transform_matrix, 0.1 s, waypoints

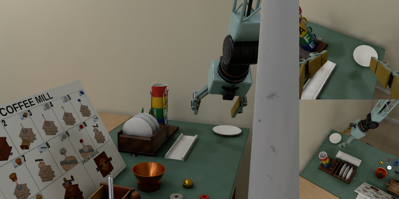R 964 152 116, 69 12 -72, 8 -99 -9, 126. Base. Camera -204 278 454, 96 9 -25, 9 -100 -1
matrix: 0.722 0.079 0.687 0.964 -0.006 -0.993 0.120 0.152 0.692 -0.091 -0.717 0.116; gripper: 0.126
base: 0.000 0.000 0.000

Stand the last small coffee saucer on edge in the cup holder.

matrix: 0.594 0.074 0.801 1.018 0.019 -0.997 0.078 0.104 0.804 -0.031 -0.593 0.088
